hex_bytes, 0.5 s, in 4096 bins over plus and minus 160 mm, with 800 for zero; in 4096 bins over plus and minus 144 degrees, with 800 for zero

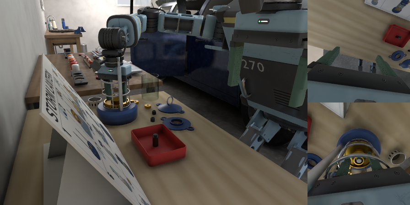R -137 271 746, 0 100 1, -94 0 34, 52. L 184 111 355, 0 100 0, -48 0 88, 110. Base. Camera 349, 0 36 93, 100 0 0

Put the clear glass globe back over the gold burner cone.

7F88024E380080080087A800800800800800800000800800800
